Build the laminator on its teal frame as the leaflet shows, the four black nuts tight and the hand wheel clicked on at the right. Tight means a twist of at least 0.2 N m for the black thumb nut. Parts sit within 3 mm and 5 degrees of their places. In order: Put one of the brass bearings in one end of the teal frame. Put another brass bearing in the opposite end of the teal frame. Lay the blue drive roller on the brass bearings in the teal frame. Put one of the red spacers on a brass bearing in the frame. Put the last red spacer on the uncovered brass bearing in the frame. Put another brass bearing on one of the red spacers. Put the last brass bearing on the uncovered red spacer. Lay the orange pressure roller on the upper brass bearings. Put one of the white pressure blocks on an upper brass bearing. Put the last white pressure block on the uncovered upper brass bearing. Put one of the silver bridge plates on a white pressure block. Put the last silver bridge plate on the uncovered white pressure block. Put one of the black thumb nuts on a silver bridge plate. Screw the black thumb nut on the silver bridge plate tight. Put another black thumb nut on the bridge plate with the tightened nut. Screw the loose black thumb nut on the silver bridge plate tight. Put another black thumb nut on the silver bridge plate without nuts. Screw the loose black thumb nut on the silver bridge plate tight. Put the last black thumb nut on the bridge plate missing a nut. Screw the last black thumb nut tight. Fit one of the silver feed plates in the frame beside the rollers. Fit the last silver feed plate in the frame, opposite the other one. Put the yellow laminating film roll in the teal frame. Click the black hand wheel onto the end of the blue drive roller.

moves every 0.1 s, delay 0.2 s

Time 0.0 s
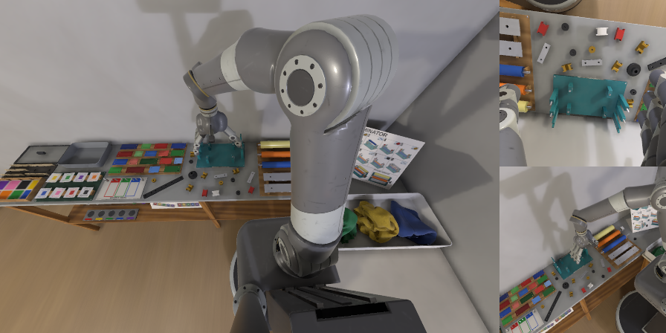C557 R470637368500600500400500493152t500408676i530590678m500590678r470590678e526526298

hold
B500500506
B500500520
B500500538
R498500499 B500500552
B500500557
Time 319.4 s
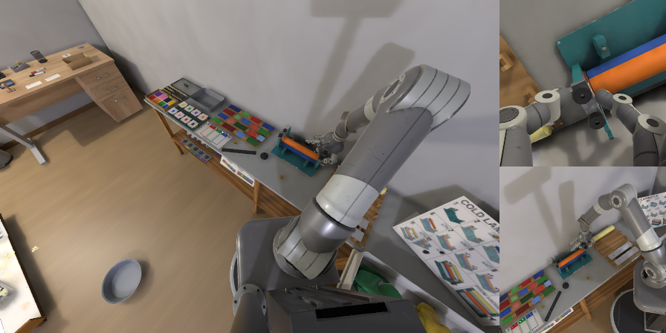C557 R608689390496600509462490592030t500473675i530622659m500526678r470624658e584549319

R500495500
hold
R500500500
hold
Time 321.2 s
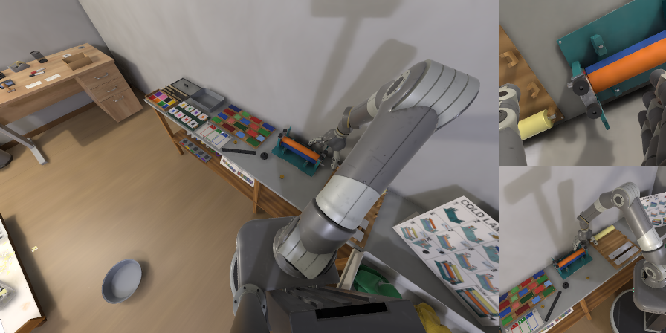C557 R608684389496600509462490592151t500411677i530586678m500585679r470586678e583546317

R508502464498520501500t500507500i500489500m500488500r500489500
R510508456497525501500t500507500i500489500m500488500r500489500
R511512452497527501500t500507500i500489500m500489500r500489500
R511513450498527500500t500507500i500489500m500488500r500489500
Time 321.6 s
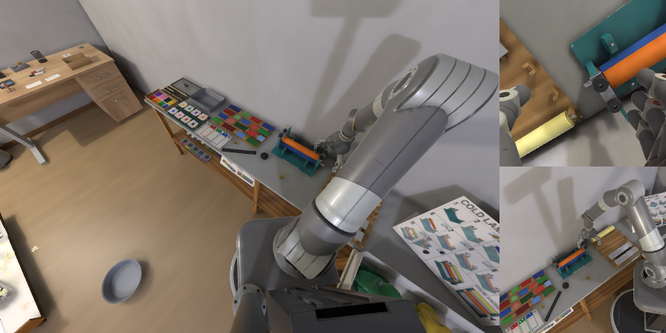C557 R611683377497600508485492599124t500423676i530570678m500570678r470571678e580541312

R511512450498527500500t500508500i500488500m500488500r500489500
R511512451497527500500t500509500i500488500m500488500r500489500
R511513452497527500500t500510500i500488500m500488500r500488500
R511514452498526500500t500510500i500488500m500488500r500488500
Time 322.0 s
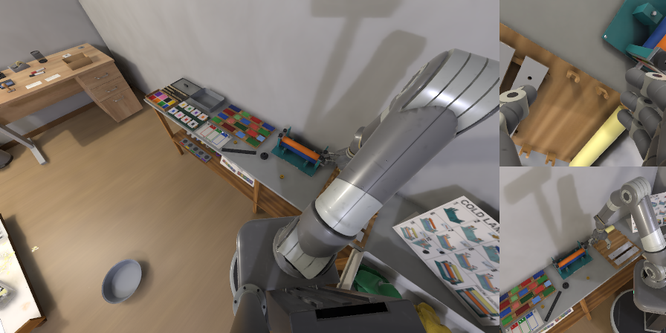C557 R615688355499600506528495596101t500431676i530556678m500556678r470557678e580538307

R510516455498524499500t500510500i500488500m500488500r500488500
R508520467498518499500t500511500i500489500m500495500r500488500
R504523480499511499500t500510500i500495500m500495500r500495500
R502521491499505500500t500511500i500496500m500496500r500495500
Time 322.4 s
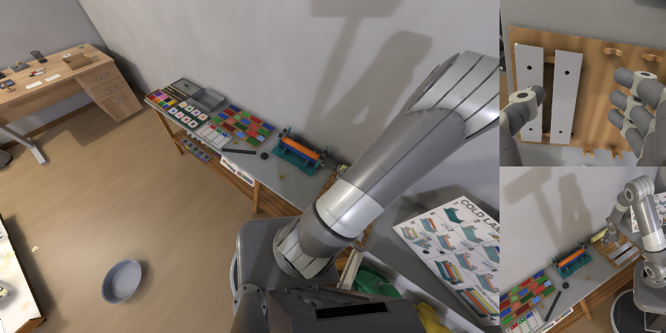C557 R620695335501600503562497579076t500442676i530542678m500541678r470543678e583539306

R501516497t500511500i500498500
R500508500t500511500
Rt500504499i500497499m500496499r500497499
Ri500499500m500499500r500500499
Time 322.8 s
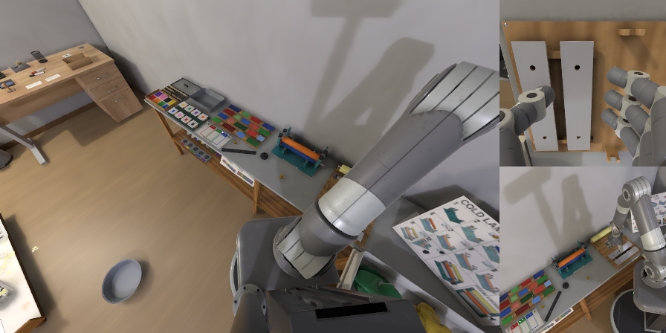C557 R621703331501600502567498574059t500455676i530537678m500538678r470537678e588543308

Rt500504499i500498500m500498500r500499500
R500502500t500501500i500501500m500501500r500501500
R500509499t500503500i500499500m500499500r500499500
R500515497i500501500m500501500r500501500
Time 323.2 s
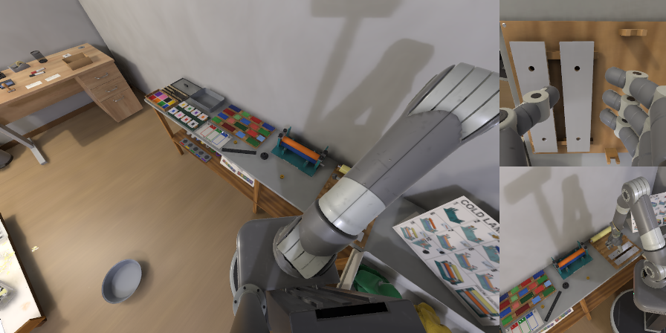C557 R621704331501600502567498574053t500459675i530535678m500535678r470536678e588544308

R500519497i500501500
R500519497
R500516498
R500513499
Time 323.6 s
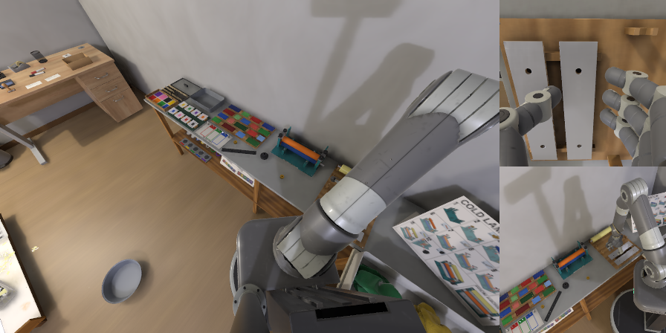C557 R620711330501600501567498574052t500461676i530536678m500536678r470536678e593549311

R499509499
R500505500
R500503501
R501503502
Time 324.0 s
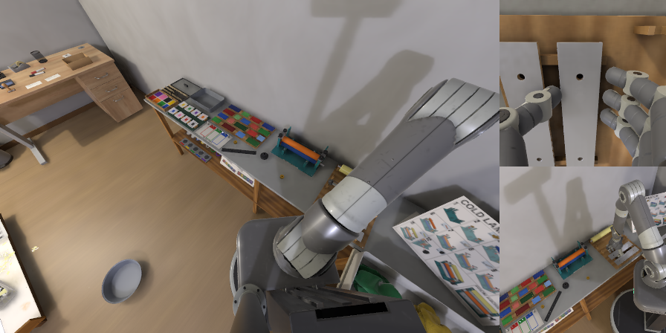C557 R620716329501600501567498574052t500461676i530536678m500536678r470536678e596552312

R502504502
R502504502
R501504501
R500503500
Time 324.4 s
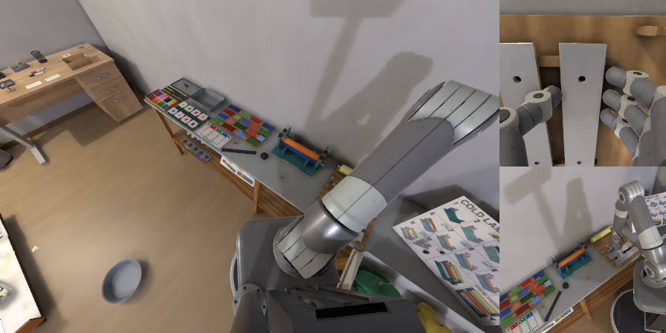C557 R621717330501600501567498574052t500461676i530536678m500536678r470536678e597554313

R500502500
Rt500500501
hold
hold
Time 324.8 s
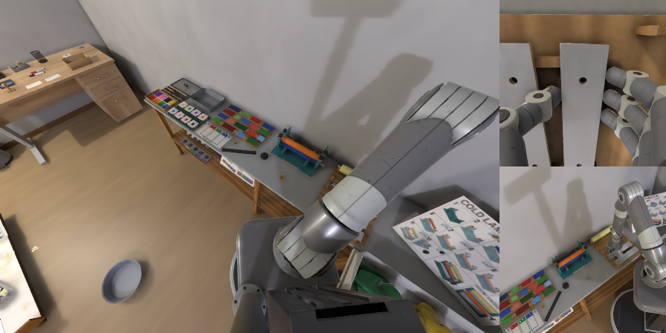C557 R621718330501600501567498574052t500461676i530536678m500536678r470536678e597554313

Ri500495500m500495500r500495500
hold
Ri500495500m500495500
Rt500503499i500499500m500499500r500499500
Rt500515497i500495499m500495499r500495499
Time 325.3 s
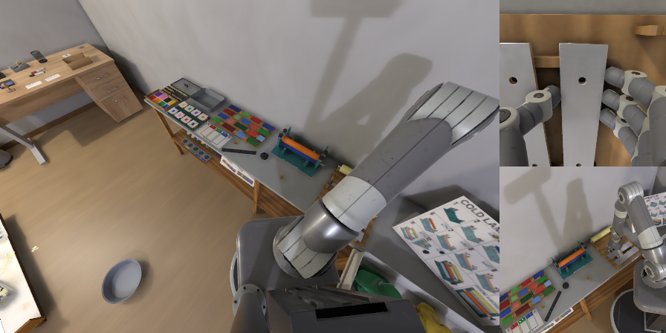C557 R621718330501600501567499574049t500460676i530533678m500533678r470533678e597554313

Rt500525492i500489497m500489497r500489497
R500501500t500530490i500486496m500485496r500485496
R500498500i500485496
R500494500t500529491i500484496m500484496r500484496
R500488500
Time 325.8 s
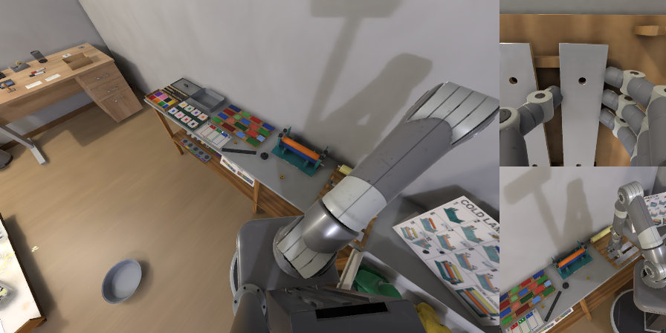C557 R621718330501600501567498574046t500464675i530532678m500533678r470533678e597554313

R499482500
R499476501
R498474505
R495473514501500501500
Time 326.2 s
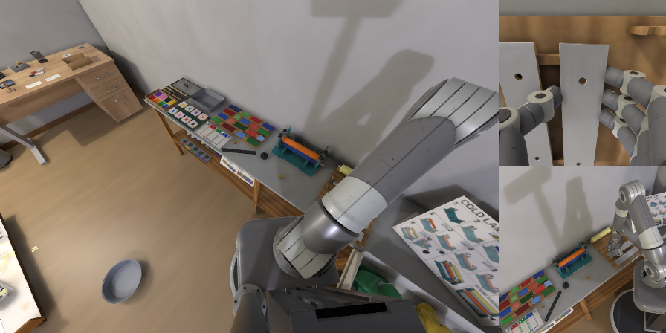C557 R621712330501600502567498574046t500464675i530532678m500533678r470533678e592548310

R492474523502500502500
R489475531503499502500
R486477537504499502500
R485478543504500503500
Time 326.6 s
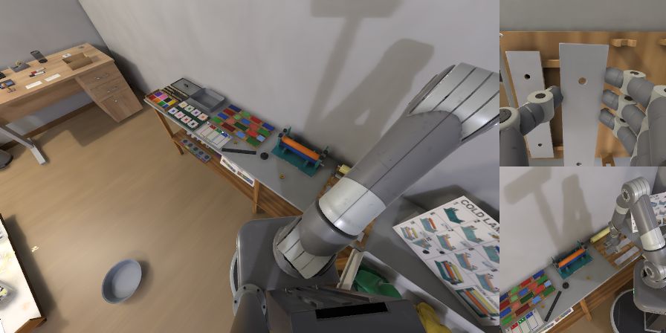C557 R618700338499600505567497574046t500464675i530532678m500533678r470533678e585541308

R484479546505500504500
R483479547505499504500
R483479546505499503500
R483479547505499503500
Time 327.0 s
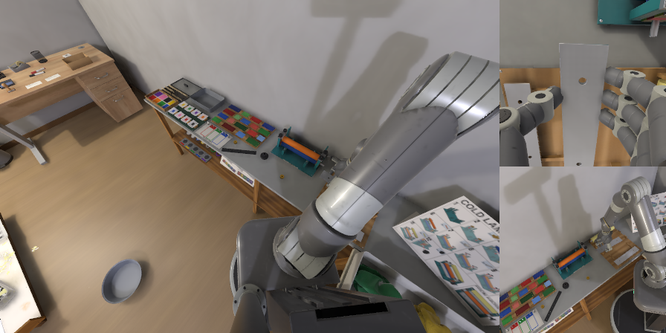C557 R612691357495599512567495574046t500464675i530532678m500533678r470533678e580539308

R484479547505500504500
R484479547505500504500
R483479546505499503500
R482479547506499503500
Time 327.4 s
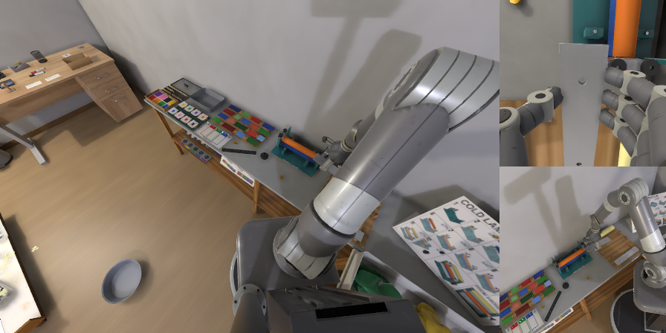C557 R604681379489598519567493574046t500464675i530532678m500533678r470533678e577539311

R483479547506500503500
R484479546505500504500
R484478546505499504500
R483479547506499503500
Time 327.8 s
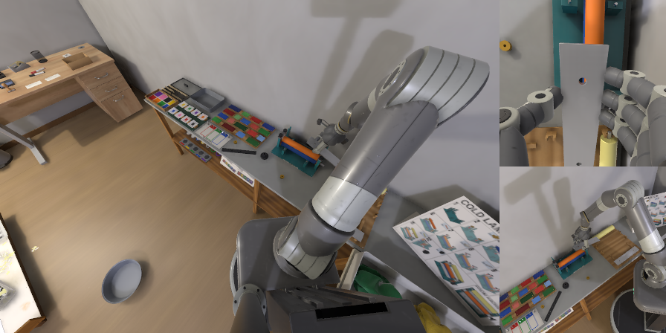C557 R597672400484595526566491574046t500464675i530532678m500533678r470533678e575541316

R483482547506500503500
R483490547505500503500
R485502542505500503500
R489521529504500502500
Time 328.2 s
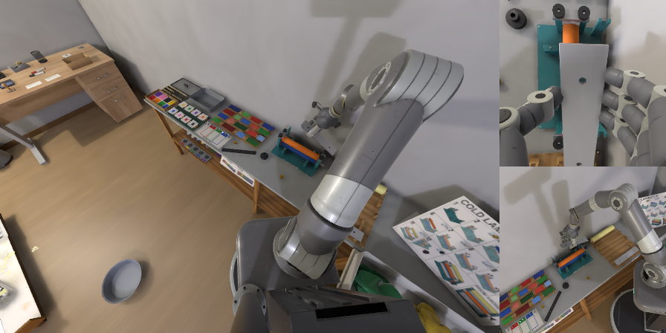C557 R589664421479592533566489574046t500464675i530532678m500533678r470533678e574546323

R495534515
R498536505502500500500
R500533501
R501528498
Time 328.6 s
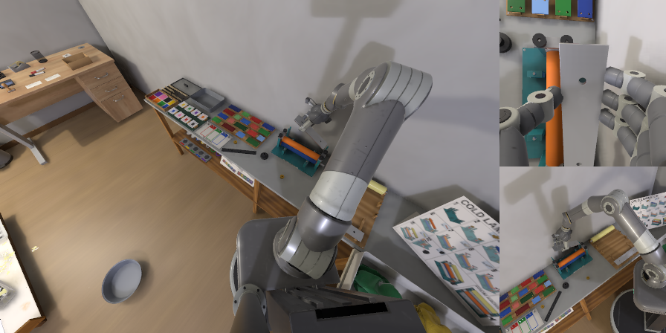C557 R585674433476590536566488574046t500464675i530532678m500533678r470533678e578556331

R501523498
R501518499
R501513499
hold
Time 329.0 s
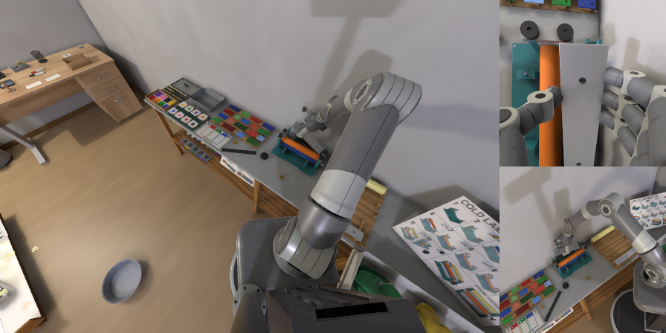C557 R585686433476590537566487574046t500464675i530532678m500533678r470533678e581561334

hold
hold
hold
R500501500498500499500
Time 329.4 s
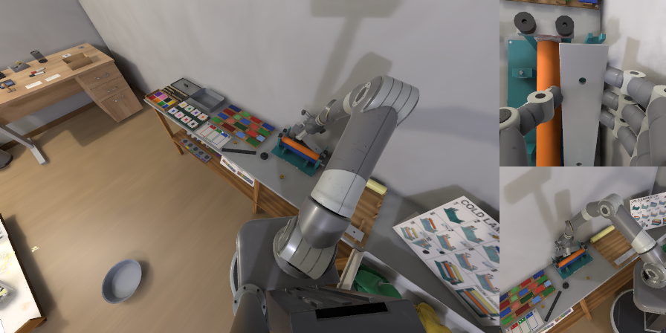C557 R585688433476589538566487574046t500464675i530532678m500533678r470533678e582562334

R500503500497501498500
R499505501
R500506500
R501506499
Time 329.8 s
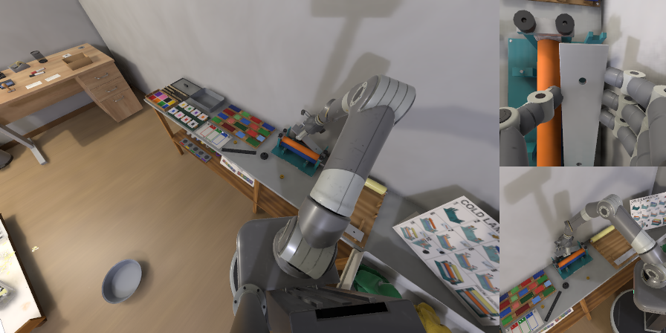C557 R585690433478591536567488573046t500464675i530532678m500533678r470533678e580563336

R500505499
R499505500
R500504500
R500503500
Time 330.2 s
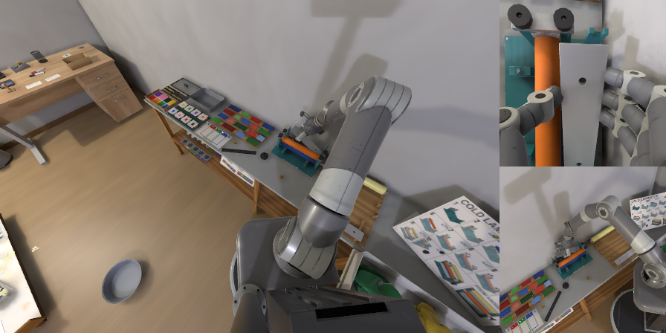C557 R585692433478591536567488573046t500464675i530532678m500533678r470533678e580564337

R500502499
hold
hold
hold
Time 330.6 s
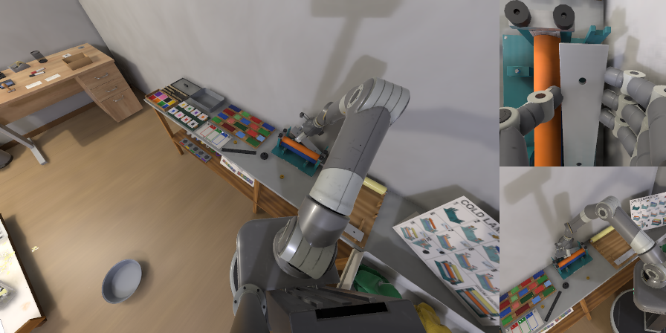C557 R585694433478591536567488573046t500464675i530532678m500533678r470533678e581565337

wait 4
Rt500514497i500492498m500492498r500492498
Rt500499500i500499500m500499500r500499500
Rt500499500i500501500m500502500r500502500
Rt500498500i500503500m500503500r500503500
Rt500498500i500504500m500504500r500504500
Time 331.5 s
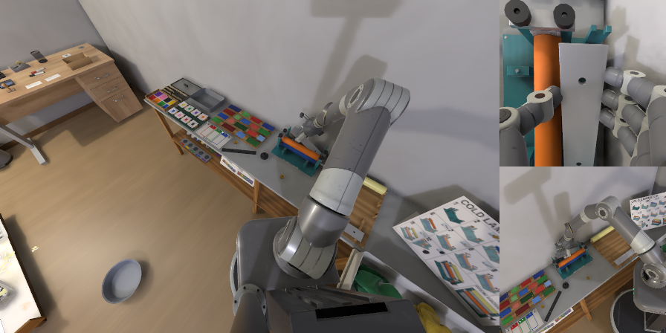C557 R585694433478591536567488573049t500461676i530533678m500533678r470534678e581565337

Ri500505500m500504500r500504500
Ri500504500m500504500
hold
Rt500499500r500501500
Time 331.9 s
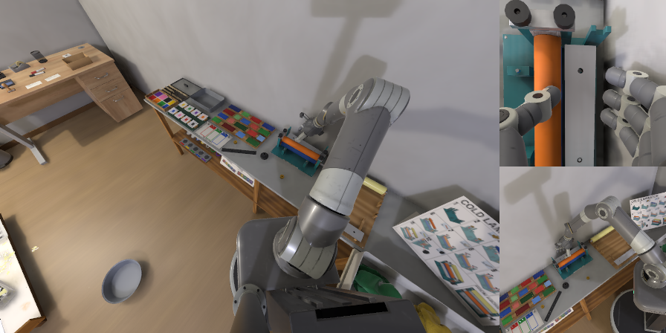C557 R585694433478591535567488573055t500460676i530537678m500538678r470538678e580565337

Ri500501500
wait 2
R501494499t500496500i500503500m500503500r500504500
R502486497
R504478494i500503500r500503500
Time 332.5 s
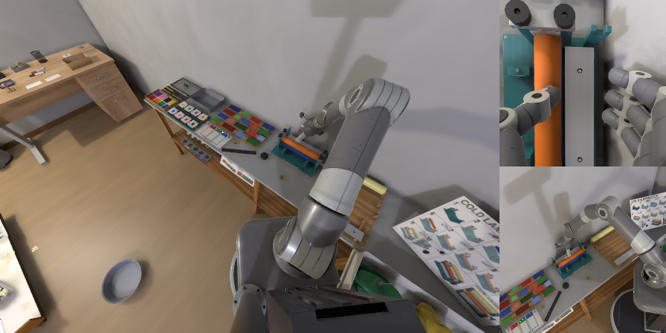C557 R586693432478591535567488573058t500458676i530540678m500540678r470540678e580564337

R505473490
R509473479499500499500
R512479467498500499500
R515489458497500498500
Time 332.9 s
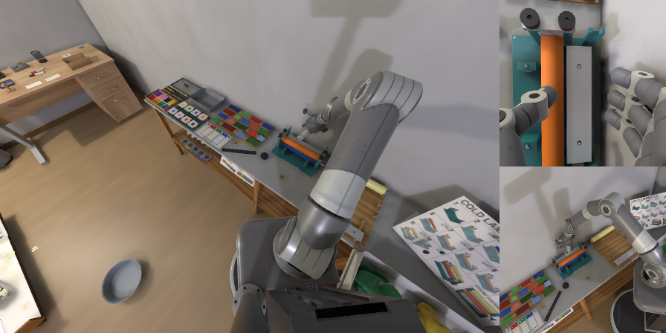C557 R588682427479591535567487573063t500456676i530542678m500542678r470542678e579556330

R516498453496499498500e505482476
R516504451495499498500e506485478
R516506451495500498500
R516507451495500497500
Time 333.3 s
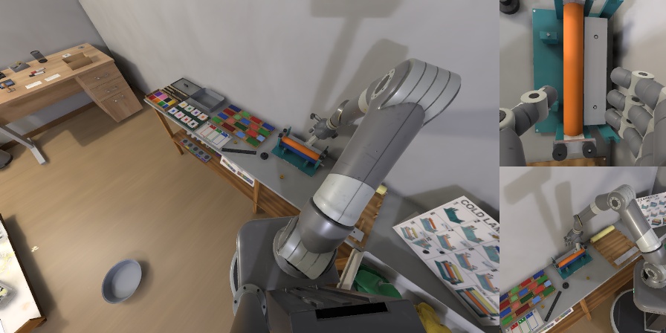C557 R595680407482593531566488574063t500455676i530542678m500542678r470542678e580547319

R516507452496499497500
R516507452496499497500
R516507451495500498500
R516507452495500498500
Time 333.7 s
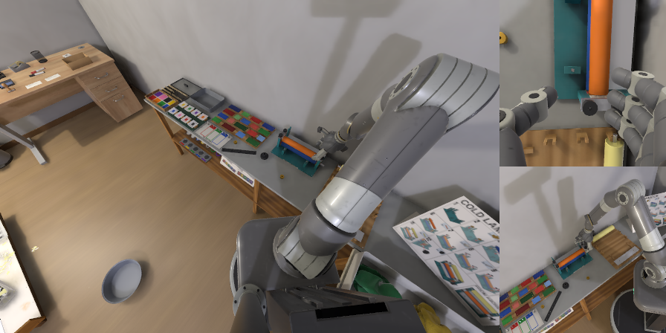C557 R602683385486596526565490575063t500455676i530542678m500542678r470542678e581541311

R516507452495500497500
R516506452496500497500
R515506452496500497500
R515507452495500498500
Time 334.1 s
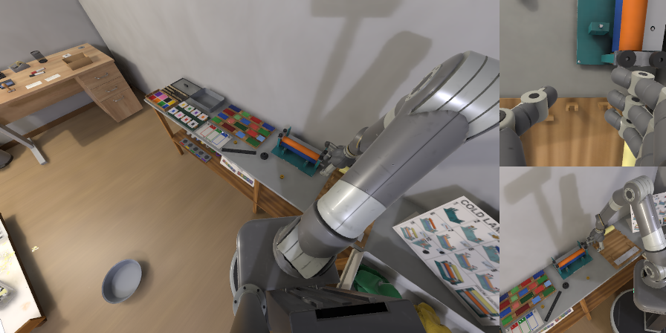C557 R609686363490597520565491576063t500455676i530542678m500542678r470542678e582538303

R516507452495499498500
R516507452496499497500
R516507452496500497500
R515507452495500497500
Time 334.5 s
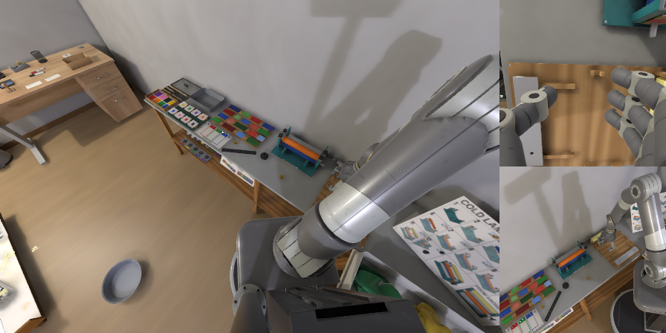C557 R615689342493599514564493577063t500455676i530542678m500542678r470542678e584536296

R515506452495500497500
R516506452496500497500
R516507452496500497500
R515508453496500497500
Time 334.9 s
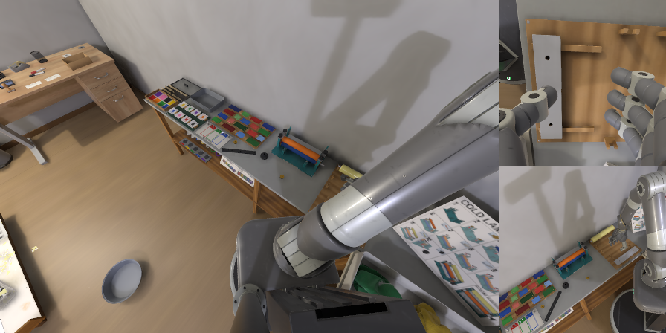C557 R622692320497600508564495577063t500455676i530542678m500542678r470542678e586535290

R515510455496500498500
R512514463496500498500
R508518474497500498500
R504518488
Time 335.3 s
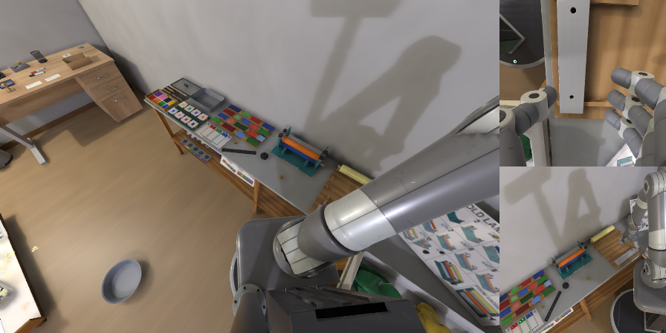C557 R628697301500600503563497577063t500455676i530542678m500542678r470542678e591537286

R501516497
R500510500
hold
hold
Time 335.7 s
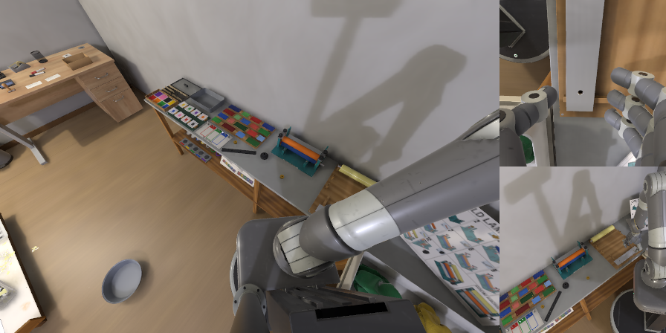C557 R629703297501600502563498577063t500455676i530542678m500542678r470542678e597541286

hold
R499508500
R499516500
R499522500
